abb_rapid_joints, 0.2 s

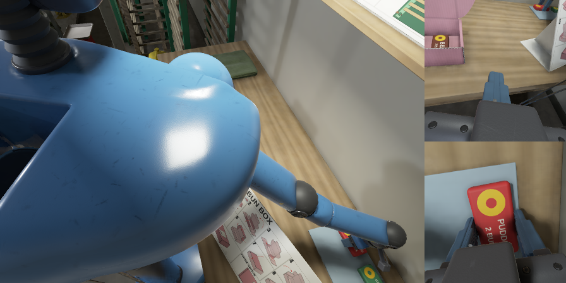R joints 93 43 33 9 -77 -122, 86 -790 27, 15 0 -99, 44 -89 7, 56. L joints 4 -31 125 66 -87 -85, 273 24 163, 13 -90 -41, -99 -14 0, 0. Torso joints 755. Base. Camera -220 -303 970, 58 12 -81, 18 -98 -1
T_ROB_R: MoveAbsJ [92.8,43.2,32.8,9.2,-76.6,-121.7], vmax, fine, tool0;
T_ROB_R: g_MoveTo 56.3;
T_ROB_L: MoveAbsJ [3.6,-31.1,124.9,65.8,-87.3,-84.9], vmax, fine, tool0;
T_ROB_L: g_MoveTo 0.0;
Set_torso [755.4];
Set_base [0.0,0.0,0.0];

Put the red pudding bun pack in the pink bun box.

T_ROB_R: MoveAbsJ [92.8,41.2,39.4,9.0,-81.1,-121.0], vmax, fine, tool0;
T_ROB_R: g_MoveTo 48.7;
T_ROB_L: MoveAbsJ [3.8,-31.1,124.9,65.8,-87.5,-85.0], vmax, fine, tool0;
T_ROB_L: g_MoveTo 0.4;
Set_base [0.0,-0.1,0.0];
